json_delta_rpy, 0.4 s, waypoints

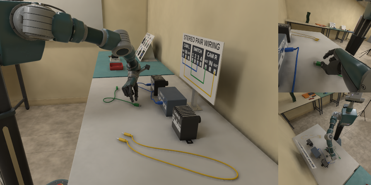R 483 -226 26, -20 -50 -84, -95 -11 29, 0, tips 25 53 119, 22 86 126, 5 40 64, -10 38 59, -21 38 54. Base. Camera -256 -862 463, 72 59 -37, 64 -77 0

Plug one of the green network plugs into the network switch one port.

{"arm": {"position": {"x": 1.8, "y": -7.9, "z": -19.7}, "rotation": {"roll": 0.0, "pitch": -0.1, "yaw": 0.2}, "thumb": {"thumb_x": 0.1, "thumb_y": 0.1, "thumb_z": 0.0}, "middle": {"middle_x": 0.0, "middle_y": -0.3, "middle_z": 0.4}, "ring": {"ring_x": -0.5, "ring_y": -0.4, "ring_z": 0.7}, "little": {"little_x": 1.0, "little_y": -0.3, "little_z": 0.6}}, "base": {"forward": 0.1, "left": -0.1, "turn_left": 0.0}}
